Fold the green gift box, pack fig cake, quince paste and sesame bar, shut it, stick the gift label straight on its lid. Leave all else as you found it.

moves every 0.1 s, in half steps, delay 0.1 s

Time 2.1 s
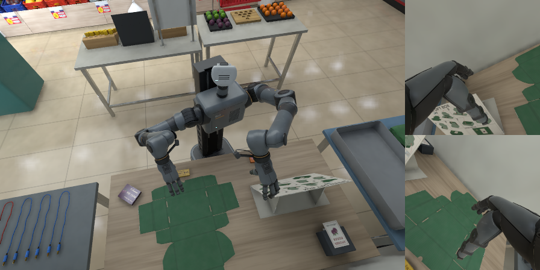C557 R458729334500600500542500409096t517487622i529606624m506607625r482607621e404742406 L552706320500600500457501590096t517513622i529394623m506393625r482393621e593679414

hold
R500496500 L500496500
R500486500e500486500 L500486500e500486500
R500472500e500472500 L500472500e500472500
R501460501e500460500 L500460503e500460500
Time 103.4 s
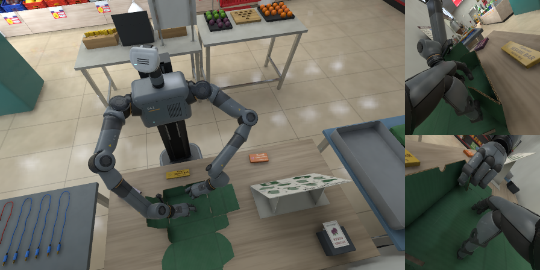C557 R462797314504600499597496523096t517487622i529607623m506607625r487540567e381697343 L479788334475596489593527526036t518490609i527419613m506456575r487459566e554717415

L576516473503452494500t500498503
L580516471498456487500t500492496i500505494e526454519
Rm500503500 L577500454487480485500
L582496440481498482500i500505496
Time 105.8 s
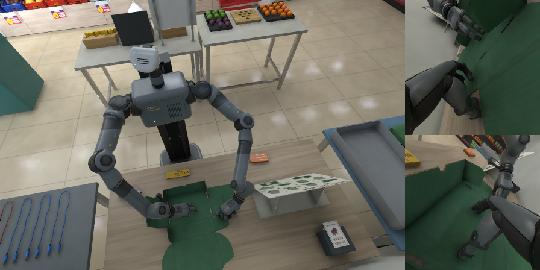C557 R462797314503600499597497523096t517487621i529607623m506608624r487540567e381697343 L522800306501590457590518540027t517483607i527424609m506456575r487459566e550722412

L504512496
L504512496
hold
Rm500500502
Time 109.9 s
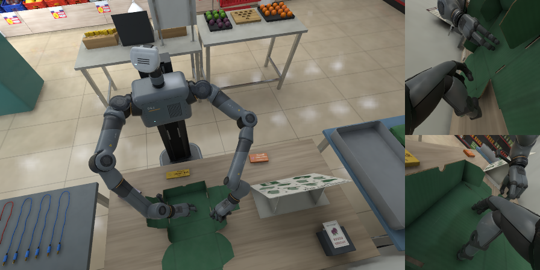C557 R463797314504600499597497523096t517485621i529607623m506606624r487540567e381697343 L514787302500590457590518540027t517483607i527424609m506456575r487459566e552715410

Rm500502502
Lt500500501
Rt500506501 Lt500502501
Lt500503501
Lt500502500
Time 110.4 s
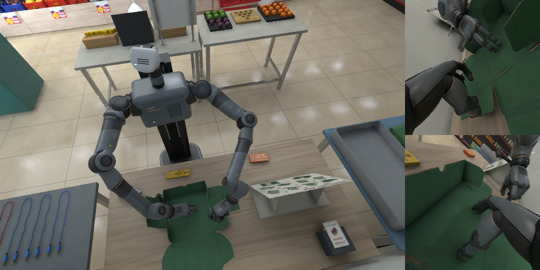C557 R462797314503600499597497523096t517487621i529607623m506607625r487540567e381697343 L512786302500590457590519539025t518482608i527424609m506456575r487459566e552715410

Rt500506501 L505508491
L507512490
L507512490
hold
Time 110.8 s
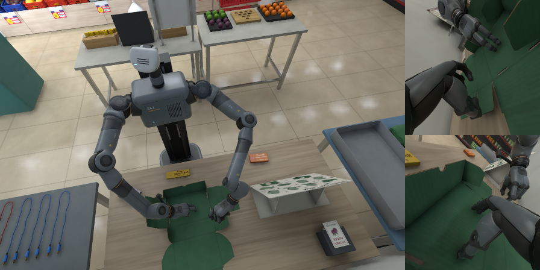C557 R462797313503600499597497523096t517487621i529607623m506608625r487540567e381697343 L512787301500590457590519540027t518483608i527424609m506456575r487459566e552716409

Rt500506502
hold
Rm500501501
L507506493
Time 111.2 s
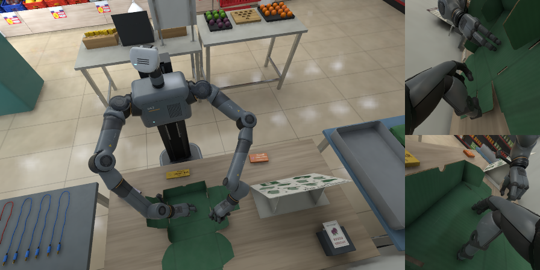C557 R463797314504600499597496523096t517486621i529607623m506607625r487540567e381697343 L512787301500590457590519540027t518483608i527424609m506456575r487459566e552716409

Rt500506501 L524502501
L543504510
R499540501m500502501 L543540513500502500500
Rt500506501 L533580512e486536506
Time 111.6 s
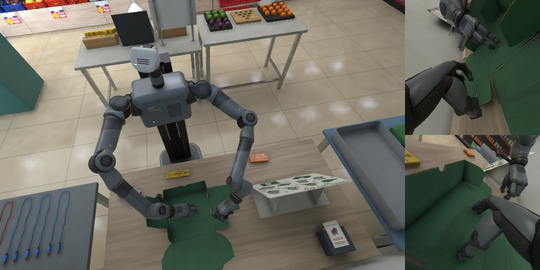C557 R462797314503600499597497523096t517486621i529607623m506607624r487540567e381697343 L518787303500590457590519539027t518483608i527424609m506456575r487459566e553716412

L518570504
L510530496
L504510496
hold
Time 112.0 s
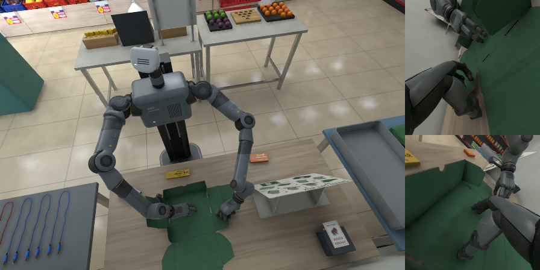C557 R462797313503600499597497523096t517487621i529607623m506608624r487540567e381697343 L521797305499590457590519539027t518483608i527424609m506456575r487459566e551721412

R501540501 L506506494
Rm500500502
hold
L503508494
L500512492
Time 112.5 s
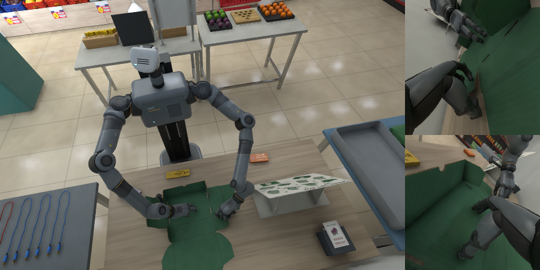C557 R462797313503600499597497523096t517487621i529607623m506608624r487540567e381697343 L521797306500590457590519539027t518483608i527424609m506456575r487459566e551721413

Rm500500502 L496516490
L496516490
hold
Rm500499502 Li500501500
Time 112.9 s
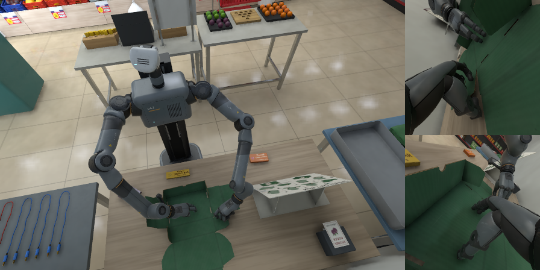C557 R462797313503600499597497523096t517486621i529607623m506608624r487540567e381697343 L520799305499590457590519539027t518483608i527424609m506456575r487459566e550722412

hold
hold
L500512492
L496516490i500500499
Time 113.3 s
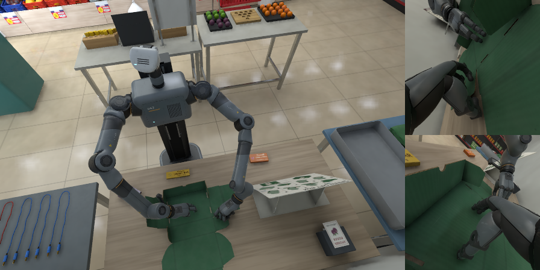C557 R462797313503600499597497523096t517486621i529607623m506608624r487540567e381697343 L520799305500590457590519539026t518483608i527424609m506456575r487459566e550722412

L491514489
L491512489
L491510489
Li500500501
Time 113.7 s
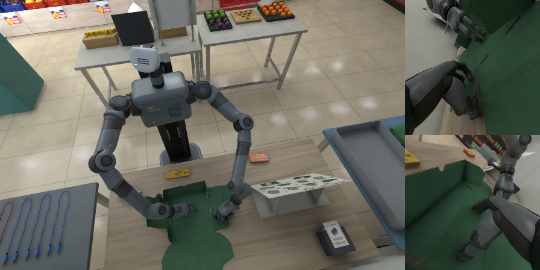C557 R462797314503600499597497523096t517486621i529607623m506608624r487540567e381697343 L518799304500590457590519539026t517483607i527424608m506456575r487459566e549723411

L497510492
Rm500499502
hold
Li500499500
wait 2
Rm500498502 L497510492
L494510492t501500501
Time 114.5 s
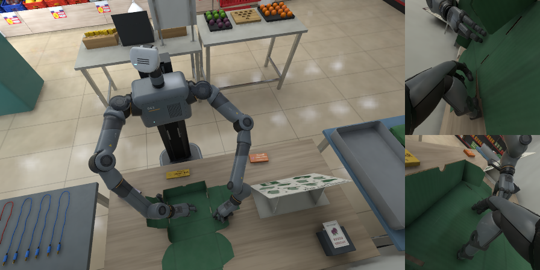C557 R462797314503600499597497523096t517486621i529607623m506607624r487540567e381697343 L518799304500590457590518539027t517483607i527424609m506456575r487459566e549723410

Li500499501
L496508493i500500501
L497506492
L497504492t501499500i500501500
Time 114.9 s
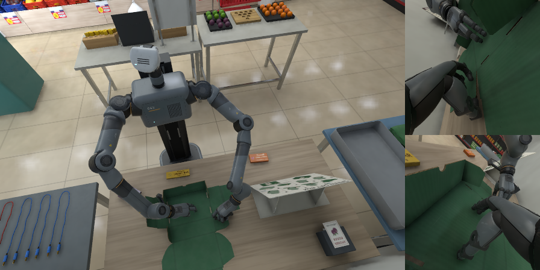C557 R462797314503600499597497523096t517486621i529607623m506607624r487540567e381697343 L517799304500590457590518539028t517484608i527424610m506456575r487459566e549722410

L497502492i500500499
L497502492
L497500492t501498499
L497500492
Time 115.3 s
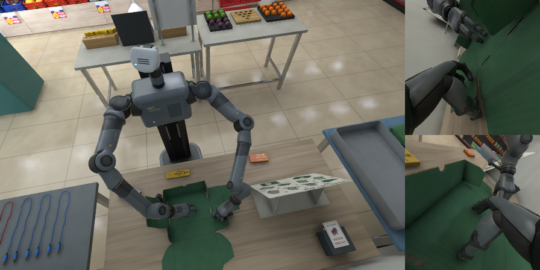C557 R462797314503600499597497523096t517486621i529607623m506607624r487540567e381697343 L517798304500590457590519539028t517485608i527424609m506456575r487459566e549722410

L498500493t500497499
L497500494
L497500492
L497500492
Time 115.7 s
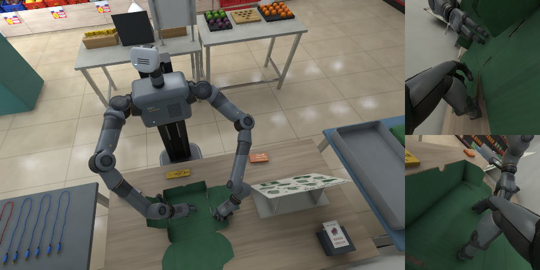C557 R462797314503600499597497523096t517486621i529607623m506607624r487540567e381697343 L517797304500590457590519539027t517484608i527424609m506456575r487459566e549721411

hold
L498504493
hold
hold
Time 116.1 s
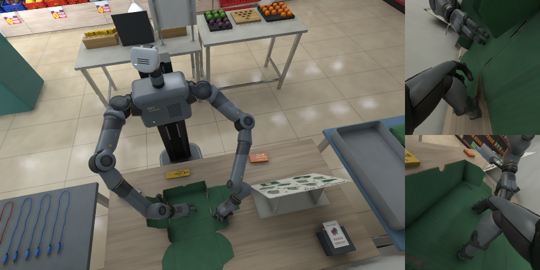C557 R462797314503600499597497523096t517486621i529607623m506607624r487540567e381697343 L517796304500590457590519539027t517484608i527424609m506456575r487459566e550721411

Lt501498499
hold
L497504492t501498499
L493500490
L488498489
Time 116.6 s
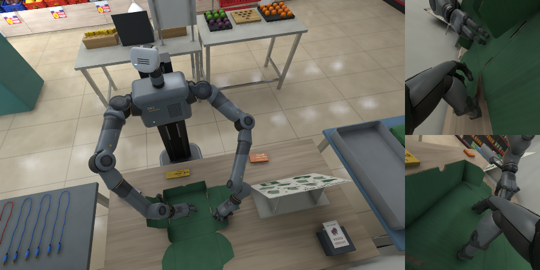C557 R462797314503600499597497523096t517486621i529607623m506607624r487540567e381697343 L517796304500590457590519539026t517483607i527424609m506456575r487459566e550721411

L488496489t501499500
L490494490
L498492490
L500492492
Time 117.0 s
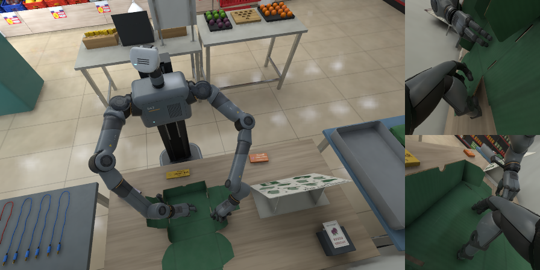C557 R462797314503600499597497523096t517486621i529607623m506607624r487540567e381697343 L515794303500590457590519539026t518482607i527424609m506456575r487459566e550720410

L500492492
L497492492t500500501
L496492490t499501501e506484494
L497494489
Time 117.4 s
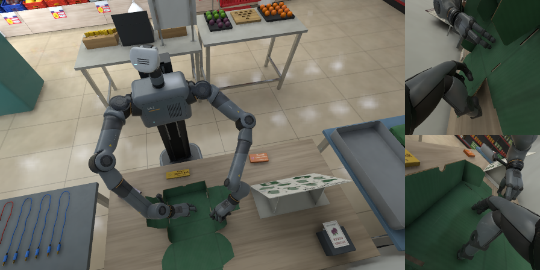C557 R462797314503600499597497523096t517486621i529607623m506607624r487540567e381697343 L514791302500590457590519539026t518482607i527424609m506456575r487459566e551718410

Rt499506501 L497494492
L496494490
Rm500498502 L496496490
L496500490
